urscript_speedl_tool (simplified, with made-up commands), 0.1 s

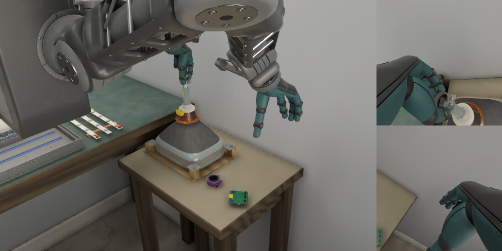R 174 419 757, 0 100 0, 74 0 68, 96, tips 15 -12 123, 21 106 124, 4 106 125, -13 107 122. L -36 427 1096, -1 100 0, -24 0 -97, 27, tips 16 -25 124, 24 -67 125, 6 -68 125, -10 -43 56. Base. Camera 714, -3 48 88, 100 6 0

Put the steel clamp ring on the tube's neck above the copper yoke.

right: speedl(in_tool([0.000, 0.000, 0.000, 0.00, 0.00, 0.00]), a=5)
right: rq_move(0)
right: set_thumb([0.000, 0.000, 0.000])
right: set_index([0.000, 0.000, 0.000])
right: set_middle([0.000, 0.000, 0.000])
right: set_ring([0.000, 0.000, 0.000])
left: speedl(in_tool([0.004, 0.005, 0.029, 0.00, -0.12, -0.01]), a=5)
left: rq_move(221)
left: set_thumb([0.000, 0.000, 0.000])
left: set_index([0.000, 0.000, 0.000])
left: set_middle([0.000, 0.000, 0.000])
left: set_ring([0.000, 0.000, 0.000])
set_base([0.000, 0.000, 0.00])
